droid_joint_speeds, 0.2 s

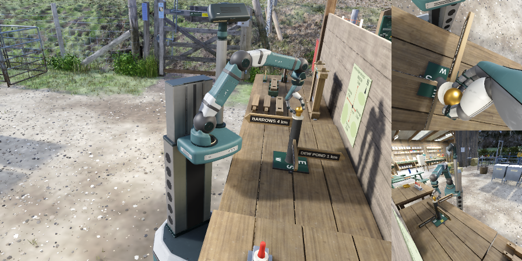R joints -79 25 79 76 -121, 200 519 340, 57 20 -80, -75 -27 -60, 40, tips 15 19 125, 21 74 125, 4 75 125. Torso joints 568. Base. Camera 1152 -735 931, -76 47 -44, 53 85 1

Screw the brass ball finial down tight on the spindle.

[0.00, 0.00, 0.00, 0.00, 0.00, 0.67, 0.000, -0.006, -0.004, 0.000, 0.012, -0.002, 0.000, 0.022, -0.002, 0.000, 0.000, 0.000, 0.00]
